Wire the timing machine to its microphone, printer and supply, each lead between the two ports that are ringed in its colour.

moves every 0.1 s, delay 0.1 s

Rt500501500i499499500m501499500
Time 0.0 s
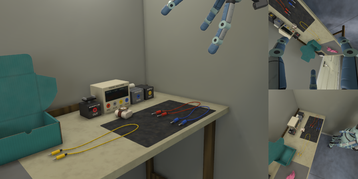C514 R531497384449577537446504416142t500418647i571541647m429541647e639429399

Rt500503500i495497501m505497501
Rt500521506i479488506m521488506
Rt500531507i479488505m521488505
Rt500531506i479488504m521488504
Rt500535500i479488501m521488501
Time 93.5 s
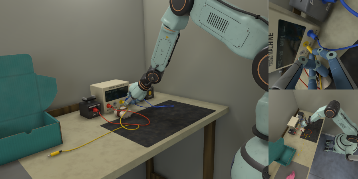C514 R480586522445568548539572443013t500527599i508501644m491501645e542473447

R498500502
hold
hold
R500500499
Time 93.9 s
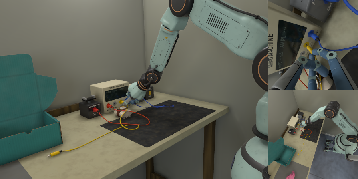C514 R480586522445568548540572443013t500527599i508501644m491501645e542474447

R502500497
R506499494
R508497492
R507497493
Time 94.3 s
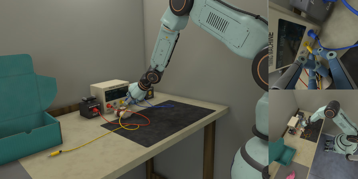C514 R481585521445568548540572443013t500527599i508501644m491500645e542473446

R505498495
R503499497
hold
hold
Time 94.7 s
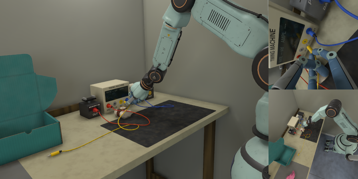C514 R483584519444568548540572444013t500527599i508501644m491500645e543470445

hold
hold
R499500502501501501500
R499501504502501502500
R498502504502501502500
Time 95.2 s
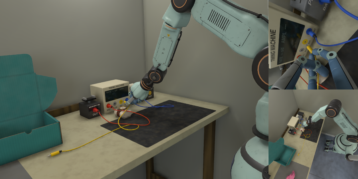C514 R483584519444567549538573444013t500527599i508501644m491500645e543471446

R497502504502501502500
R495502503501501501500
R495503503
R495502503
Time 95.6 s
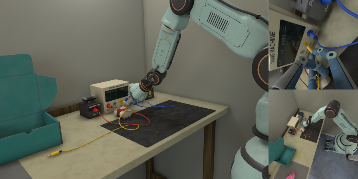C514 R481585521444565551536575445013t500527599i508501644m491500645e542473446

R495501503
R496500502
R498500502
hold
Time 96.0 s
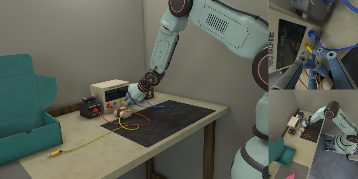C514 R480586522444565551536575445013t500527599i508501644m491500645e541474447

hold
hold
R501500499
R503500497
R506499494
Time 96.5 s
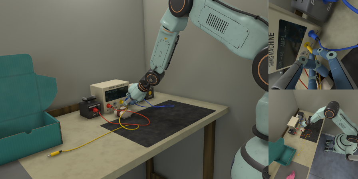C514 R480586522444565551536575445013t500527599i508501644m491500645e542474447

R507497492
R506497492
R505498494
hold
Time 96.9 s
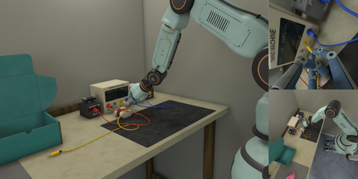C514 R482585519444565551536575445013t500527599i508501644m491500645e543472446

hold
R500500500
hold
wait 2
R500500502
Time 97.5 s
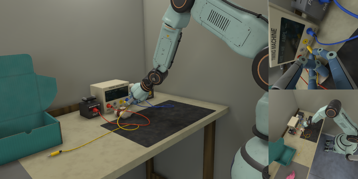C514 R483584518444565551536575445013t500527599i508501644m491500645e543471445

R500501504
R498501505501500501500
R497502505
R496502504
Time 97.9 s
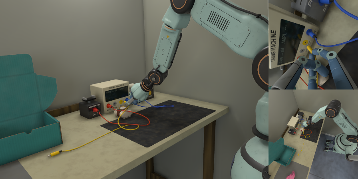C514 R483585520443564551536576445013t500527599i508501644m491500645e543472446

R495502503
R495502502
R495502503
R496500503
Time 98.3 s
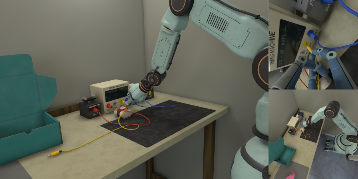C514 R481586521443564552536576445013t500527599i508501644m491500645e542473447

R498499503
hold
hold
hold
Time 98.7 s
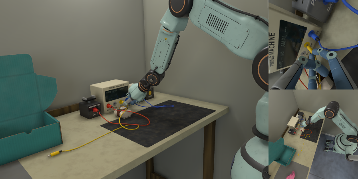C514 R480586522443564552536576445013t500527599i508501644m491501645e542474447

R501500499
R503500496
R506499494
R507497492
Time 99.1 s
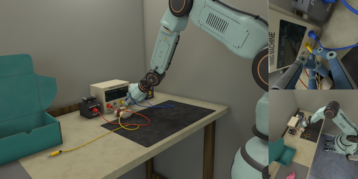C514 R480586522443564552536576445013t500527599i508501644m491500645e542474447

R507497493
R505498494
R502499497
hold
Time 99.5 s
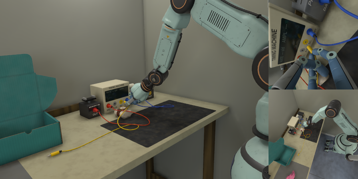C514 R483585519443564552536576445013t500527599i508501644m491500645e543471446

R500500500
hold
hold
R500500502
R499500505
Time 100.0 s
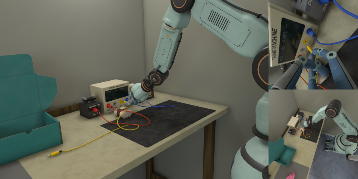C514 R483584518443564552536576445013t500527599i508501644m491500645e543471445

R498501506
R497502505
R496502504
R494502503
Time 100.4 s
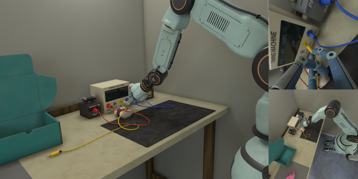C514 R482585521443564552536576445013t500527599i508501644m491500645e543472446

R494502502
R495502502
R497501503
R498500503
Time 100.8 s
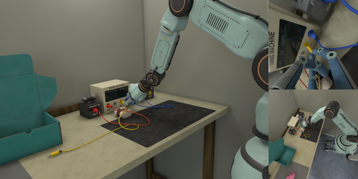C514 R480586522443564552536576445013t500527599i508501644m491500645e542474447

hold
hold
hold
R501499499
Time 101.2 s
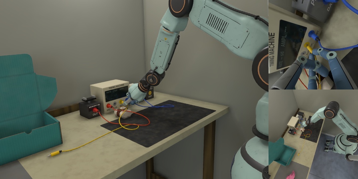C514 R480586522443564552536576445013t500527599i508501644m491501645e542474447

R503499497
R506499494
R507498492
R507497492
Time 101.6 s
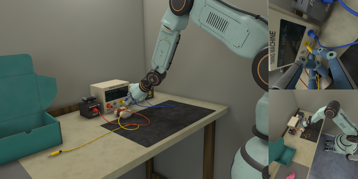C514 R481585521443564552536576446013t500527599i508501644m491500645e542473446

R505498494
hold
hold
R500500500
hold
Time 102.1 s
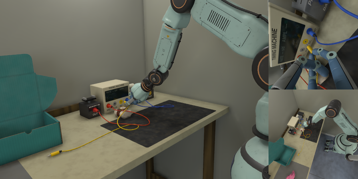C514 R483584518443564552536576445013t500527599i508501644m491500645e543471445

hold
R500500503
R499500505500499500500
R498501506
R497502506
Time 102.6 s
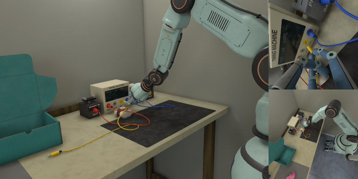C514 R483584520443564551536576446013t500527599i508501644m491500645e543471446

R496502504
R495502503
R495502502
R495502503
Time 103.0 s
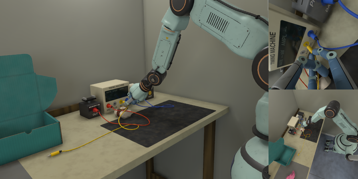C514 R481585522443564551536576446013t500527599i508501644m491500645e542473447

R496500503
R497500503
hold
hold
